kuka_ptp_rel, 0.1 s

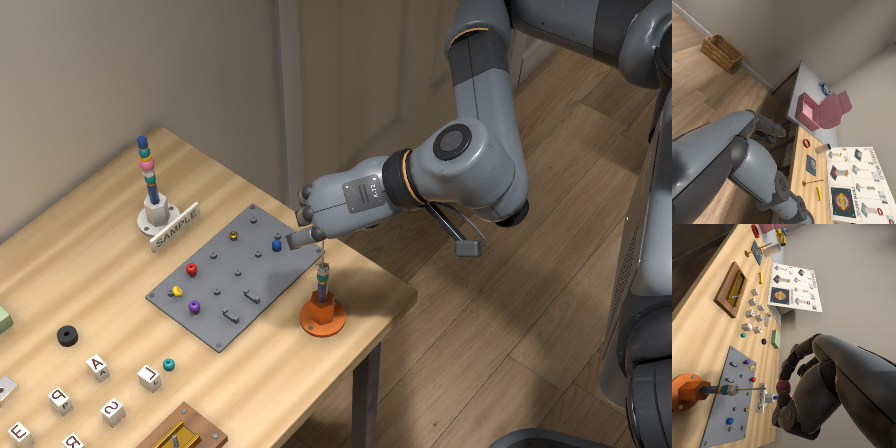R joints 72 44 -75 138 23 -98 51, 470 16 182, 48 -36 -80, 73 66 14, 5, tips 17 31 108, 25 60 109, 6 45 63, -13 42 57. L joints -33 27 98 137 -97 88 -85, 246 505 342, 95 -18 -27, -7 -92 39, 96, tips 17 13 122, 29 -106 123, 6 -107 125, -18 -107 121. Torso joints 533. Base. Camera 227 724 1099, 19 -60 -77, -95 -30 0

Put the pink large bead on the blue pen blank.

R: PTP_REL {A1 -1.43, A2 0.68, A3 -0.26, A4 0.38, A5 -2.42, A6 1.71, A7 1.52}
R: GRIP(0.0)
L: PTP_REL {A1 0.01, A2 -0.02, A3 -0.07, A4 -0.08, A5 -0.04, A6 -0.03, A7 -0.07}
